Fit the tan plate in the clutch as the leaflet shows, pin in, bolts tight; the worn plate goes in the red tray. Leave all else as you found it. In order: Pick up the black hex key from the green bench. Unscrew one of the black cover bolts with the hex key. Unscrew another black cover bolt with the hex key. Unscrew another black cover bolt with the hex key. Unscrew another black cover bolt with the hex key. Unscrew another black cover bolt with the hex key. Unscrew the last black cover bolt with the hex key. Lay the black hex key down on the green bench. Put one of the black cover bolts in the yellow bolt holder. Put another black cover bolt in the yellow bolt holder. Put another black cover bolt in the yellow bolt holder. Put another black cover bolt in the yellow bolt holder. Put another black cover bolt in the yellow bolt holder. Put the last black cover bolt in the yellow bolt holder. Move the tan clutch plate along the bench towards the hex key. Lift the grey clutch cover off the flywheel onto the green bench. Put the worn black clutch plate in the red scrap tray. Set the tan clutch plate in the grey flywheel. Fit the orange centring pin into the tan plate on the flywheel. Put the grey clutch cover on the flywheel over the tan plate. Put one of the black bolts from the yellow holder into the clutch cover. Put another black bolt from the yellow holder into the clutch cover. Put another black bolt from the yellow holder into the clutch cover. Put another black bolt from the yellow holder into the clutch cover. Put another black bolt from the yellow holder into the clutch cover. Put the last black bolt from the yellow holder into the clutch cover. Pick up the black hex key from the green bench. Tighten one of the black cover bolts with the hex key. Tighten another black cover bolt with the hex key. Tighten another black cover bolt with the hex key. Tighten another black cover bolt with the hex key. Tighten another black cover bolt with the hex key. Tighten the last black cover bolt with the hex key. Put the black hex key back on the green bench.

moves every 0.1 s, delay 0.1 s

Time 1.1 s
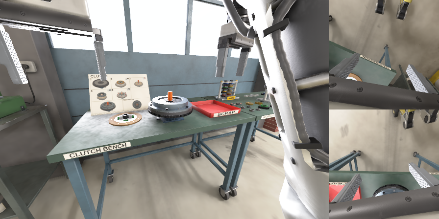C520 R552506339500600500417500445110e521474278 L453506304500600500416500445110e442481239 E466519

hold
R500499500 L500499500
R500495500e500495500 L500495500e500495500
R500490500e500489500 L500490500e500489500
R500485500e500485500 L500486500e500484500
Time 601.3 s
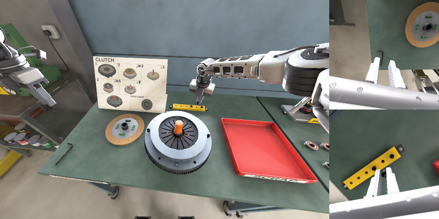C545 R550608370509599514588499452012e577527301 L395568324500600500594500465022e375535258 E500545

R502517505
R500508501
hold
hold
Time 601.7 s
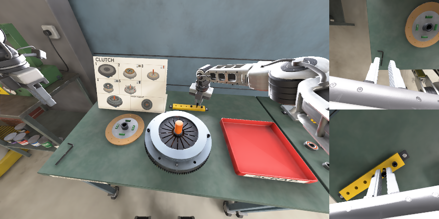C545 R551614372509599515588499452012e573533302 L395568324500600500594500465022e375535258 E500545

hold
R500501501
R499502501
R499504501
R499506501
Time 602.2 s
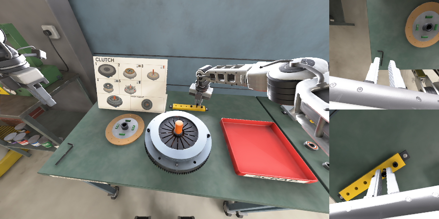C545 R551615372509599514588499452012e572534302 L395568324500600500594500465022e375535258 E500545

R499506500
R500505500
R500505500
R500506500
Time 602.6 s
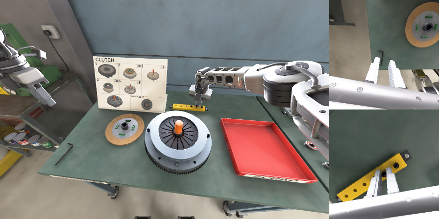C545 R551617372509599515588499452012e571536303 L395568324500600500594500465022e375535258 E500545

R500505500
hold
hold
R500499500501500500510
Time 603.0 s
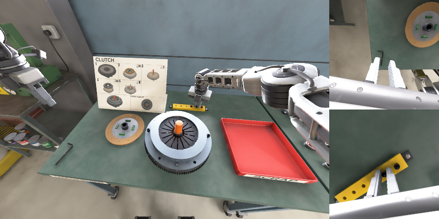C545 R551619372509599515588499452012e571537303 L395568324500600500594500465022e375535258 E500545

hold
hold
hold
hold
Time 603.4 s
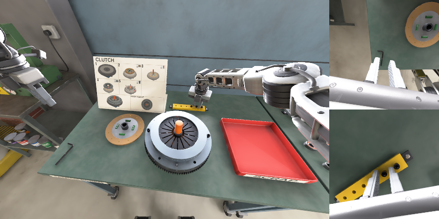C545 R551618372509598515588499452022e572536302 L395568324500600500594500465022e375535258 E500545

R500498500
R500493500
R500487500
R500482500
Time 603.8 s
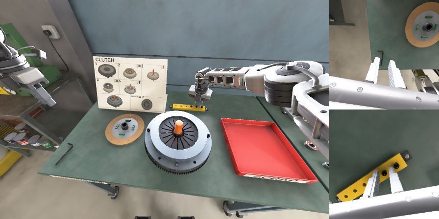C545 R551616372509598515588499452022e572535302 L395568324500600500594500465022e375535258 E500545

R495479496500497500500
R486478489500492500500
R476476480500487500500e509472496
R467472472500482500500e509470495
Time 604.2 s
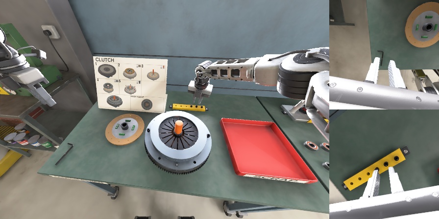C545 R545606368507598517593500463022e576525301 L395568324500600500594500465022e374535258 E500545

R461470468500475500500e508473494
R458470467501468500500e505475494
R456472465501463500500
R453476463501460501500
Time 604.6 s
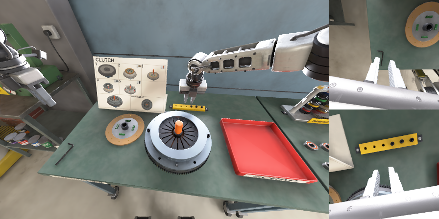C545 R527593353499598520600499508022e579514298 L395568324500600500594500465022e375535258 E500545

R451482462501458501500
R450489460501456501500
R450493459501456501500
R451495459501457502500
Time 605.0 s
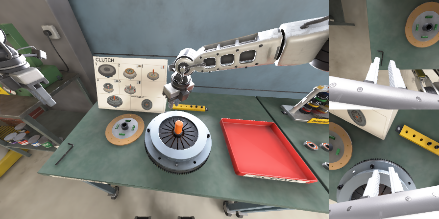C545 R505587336486598517574499567022e576512299 L395568324500600500594500465022e375535258 E500545

R451495459500461502500
R451495459500466501500e472500506
R459500464500473501500e472501505
R470508473500482501500
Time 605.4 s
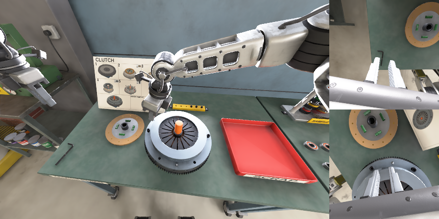C545 R484585319478597508531500595022e565512301 L395568324500600500594500465022e375535258 E500545

R485517484499490501500
R499523494
R506524499
R505521500
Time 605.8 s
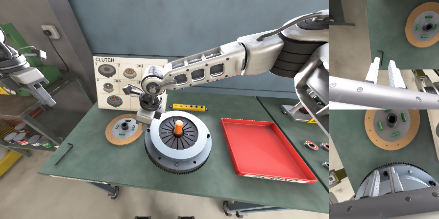C545 R481594315476597505522500598022e562517303 L395568324500600500594500465022e375535258 E500545

R502514500
hold
hold
R500500500500500500478
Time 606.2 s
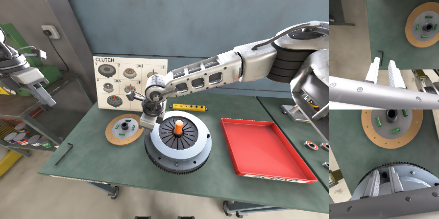C545 R482598315476597505522501597022e562519303 L395568324500600500594500465022e375535258 E500545

hold
hold
hold
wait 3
R500499500500498500500
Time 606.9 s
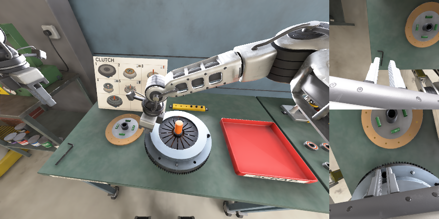C545 R482598315476597505522501597012e562519303 L395568324500600500594500465022e375535258 E500545

R500497500500495500500
R500497500500493500500
R500498499500492500500
R500499499500491500500
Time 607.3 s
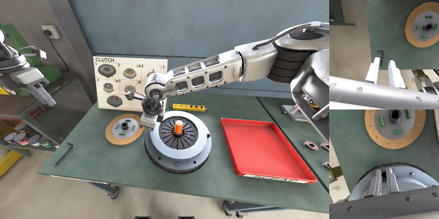C545 R482597315476597503513501599012e562520303 L395568324500600500594500465022e375535258 E500545

R500499500500491500500
R500499500500492500500
R500499500500494500500
R499491500500497500500
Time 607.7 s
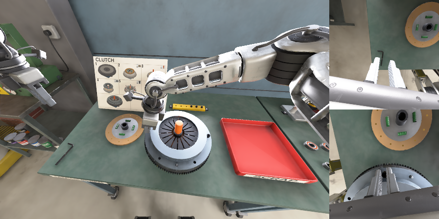C545 R482596314476597500501500600012e563521303 L395568324500600500594500465022e375535258 E500545

R497479500
R499472504
R503471509500502500500
R515479522500507500500
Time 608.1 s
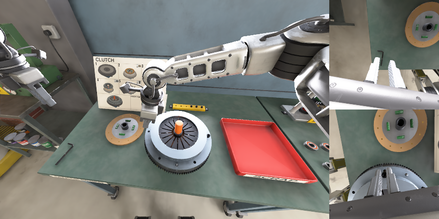C545 R482587316476597500500500600012e563517303 L395568324500600500594500465022e375535258 E500545

R530491537500513500500e521496496
R540500547500519500500e526499495
R544502551501523500500e524501495
R544504551501525500500e521504495
